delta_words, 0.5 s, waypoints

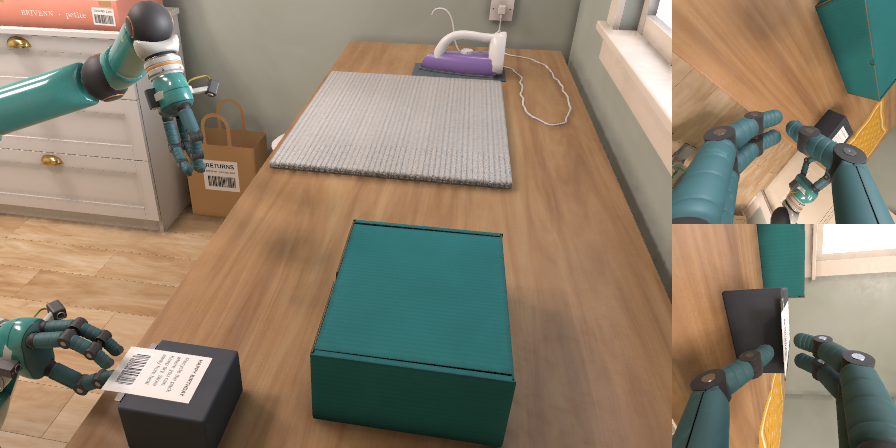R -293 546 542, 98 8 -20, 8 -100 -2, 20, tips 0 -19 145, 12 18 147, -12 18 147. L -235 426 880, 28 86 -42, 49 -51 -71, 3, tips 0 11 145, 12 -10 146, -12 -10 146. Base. Camera 1382, 0 53 85, 100 0 0

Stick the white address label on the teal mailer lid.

R right 17 down 1 near 3 tipaway 0 open 1t500499500i500501500m500500500 L right 0 open 1t500500500i500500500m500500500 B500500500
